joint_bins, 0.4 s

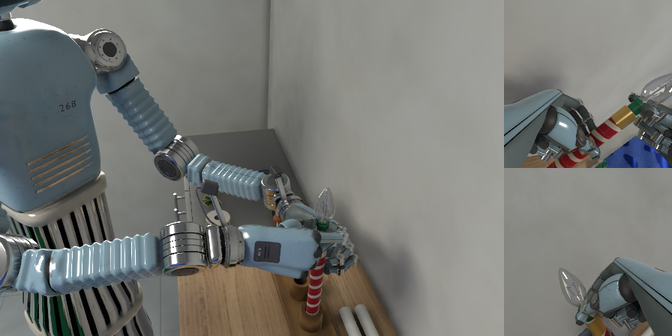R joints 52 22 -36 71 -104 23 -137, 664 136 294, -14 93 -34, 98 17 8, 0, tips 18 72 127, 16 108 127, 6 66 80, -10 65 58, -22 62 51. L joints 25 13 9 70 92 -37 8, 664 150 194, 18 -98 -1, -98 -18 0, 21, tips 16 -70 128, 26 -108 128, 7 -108 127, -10 -65 57, -22 -62 51. Torso joints 596. Camera 883 -390 791, -47 68 -56, 82 57 0

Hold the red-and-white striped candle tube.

129 127 128 124 133 127 122 0 128 128 128 128 128 128 128 126 128 128 128 127 128 129 128 128 128 128 128 128 128 128 15 128 128 128 128 128 128 128 128 128 128 128 128 128 128 128 128
